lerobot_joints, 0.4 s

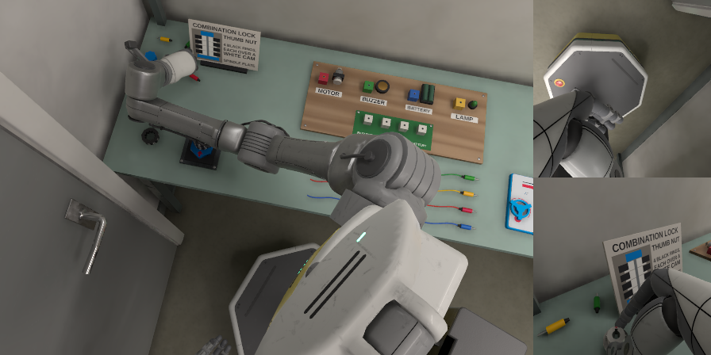R joints 37 8 -5 54 -32 -95 143, 715 -405 838, 45 -27 -85, -56 -83 -3, 10, tips 15 29 134, 17 62 136, 7 48 71, -11 45 62. L joints -23 34 -15 89 -95 78 -108, 216 182 728, -13 -99 2, 16 0 99, 104, tips 9 10 133, 25 -112 135, 6 -113 135, -11 -113 131. Torso joints 794. Base. Camera 162 35 1920, 14 -25 -96, -85 -52 1
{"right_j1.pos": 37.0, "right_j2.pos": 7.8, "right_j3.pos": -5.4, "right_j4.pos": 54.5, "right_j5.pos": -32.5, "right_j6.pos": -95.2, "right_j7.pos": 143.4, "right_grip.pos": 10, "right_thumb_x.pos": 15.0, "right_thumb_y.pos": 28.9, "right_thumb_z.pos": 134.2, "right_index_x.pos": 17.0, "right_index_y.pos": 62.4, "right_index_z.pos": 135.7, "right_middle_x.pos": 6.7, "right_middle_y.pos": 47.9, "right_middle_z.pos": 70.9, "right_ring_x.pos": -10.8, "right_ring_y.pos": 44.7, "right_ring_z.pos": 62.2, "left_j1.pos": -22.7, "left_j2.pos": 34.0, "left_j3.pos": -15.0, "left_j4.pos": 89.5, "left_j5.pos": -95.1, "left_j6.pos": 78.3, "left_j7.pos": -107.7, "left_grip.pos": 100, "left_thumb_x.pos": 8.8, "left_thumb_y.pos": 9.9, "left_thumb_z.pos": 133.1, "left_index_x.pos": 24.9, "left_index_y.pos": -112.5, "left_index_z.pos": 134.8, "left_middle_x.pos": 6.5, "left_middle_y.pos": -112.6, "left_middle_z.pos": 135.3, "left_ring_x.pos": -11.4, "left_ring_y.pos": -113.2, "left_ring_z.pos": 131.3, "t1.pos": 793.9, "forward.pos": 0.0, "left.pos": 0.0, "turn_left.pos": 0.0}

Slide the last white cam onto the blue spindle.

{"right_j1.pos": 23.7, "right_j2.pos": 12.7, "right_j3.pos": -10.7, "right_j4.pos": 79.8, "right_j5.pos": -26.8, "right_j6.pos": -87.1, "right_j7.pos": 120.7, "right_grip.pos": 0, "right_thumb_x.pos": 15.9, "right_thumb_y.pos": 44.6, "right_thumb_z.pos": 130.2, "right_index_x.pos": 19.2, "right_index_y.pos": 47.7, "right_index_z.pos": 130.6, "right_middle_x.pos": 6.7, "right_middle_y.pos": 48.4, "right_middle_z.pos": 67.9, "right_ring_x.pos": -10.8, "right_ring_y.pos": 46.0, "right_ring_z.pos": 60.3, "left_j1.pos": -22.6, "left_j2.pos": 34.0, "left_j3.pos": -15.0, "left_j4.pos": 89.3, "left_j5.pos": -95.1, "left_j6.pos": 78.2, "left_j7.pos": -107.8, "left_grip.pos": 100, "left_thumb_x.pos": 8.8, "left_thumb_y.pos": 9.9, "left_thumb_z.pos": 133.1, "left_index_x.pos": 24.9, "left_index_y.pos": -112.5, "left_index_z.pos": 134.8, "left_middle_x.pos": 6.5, "left_middle_y.pos": -112.5, "left_middle_z.pos": 135.3, "left_ring_x.pos": -11.4, "left_ring_y.pos": -113.2, "left_ring_z.pos": 131.3, "t1.pos": 794.7, "forward.pos": -0.1, "left.pos": 0.0, "turn_left.pos": 0.0}
